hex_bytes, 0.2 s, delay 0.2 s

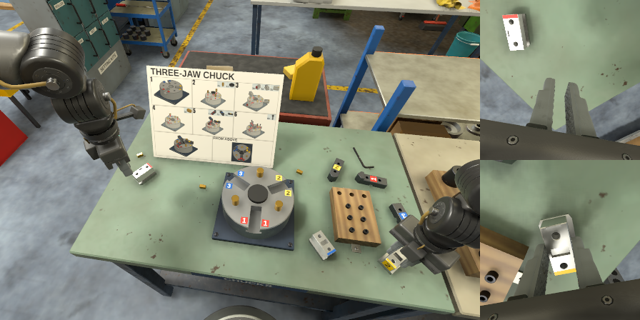R 398 610 176, 0 100 0, 54 0 -84, 28. L -288 479 353, 0 100 0, 53 0 -85, 14. Base. Camera 650, 0 78 62, 100 0 0

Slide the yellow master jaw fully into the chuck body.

805803733800800800FFF800800800800800800E01800800800
